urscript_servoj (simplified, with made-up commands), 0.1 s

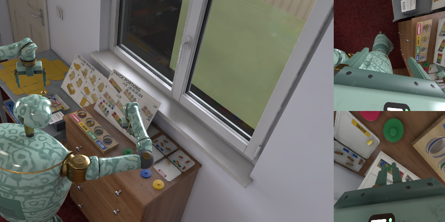R joints 90 56 -66 102 -145 125 151, 524 -323 1052, 19 -4 -98, -44 89 -12, 15. L joints 160 37 -102 96 -92 140 -133, 339 175 1331, 0 0 -100, 61 -79 0, 110. Torso joints 312. Base. Camera -742 -743 2404, 74 15 -65, 32 -93 16
right: servoj([1.5628, 0.9804, -1.1606, 1.7759, -2.5297, 2.1866, 2.6417])
right: rq_move(221)
left: servoj([2.7840, 0.6372, -1.7876, 1.6790, -1.6034, 2.4474, -2.3220])
left: rq_move(0)
set_torso([0.312])
set_base([0.000, 0.000, 0.0000])

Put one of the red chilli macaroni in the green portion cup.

right: servoj([1.5027, 1.1236, -1.0982, 1.7683, -2.5244, 2.1144, 2.6762])
left: servoj([2.7843, 0.6365, -1.7883, 1.6788, -1.6042, 2.4480, -2.3228])
